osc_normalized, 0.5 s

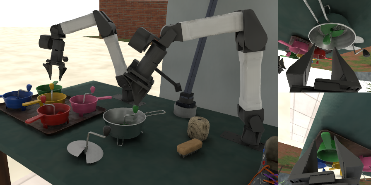R 268 -636 81, 28 8 -96, -69 71 -14, 46. L 302 -31 132, 27 -43 -86, 85 53 0, 46. Camera 881 438 402, -74 -60 -31, -64 76 6

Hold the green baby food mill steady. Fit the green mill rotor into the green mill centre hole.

[0.004, 0.021, -0.169, 0.006, 0.004, 0.013, -0.23, 0.045, -0.037, -0.191, 0.005, 0.005, 0.004, -0.22]
